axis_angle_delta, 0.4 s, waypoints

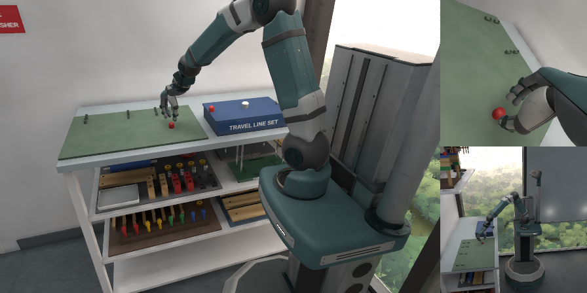R 356 -470 59, 0 0 -100, 51 -86 0, 30, tips 15 25 124, 24 69 125, 6 69 125. Base. Camera 404 506 460, -21 -85 -49, -97 24 1

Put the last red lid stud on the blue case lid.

position: 0.1 0.0 -2.8; rotation: -0.60 0.48 -0.64 0.1; thumb: 0.0 0.0 0.0; index: 0.0 0.0 0.0; middle: 0.0 0.0 -0.1
base: 0.0 0.0 0.0
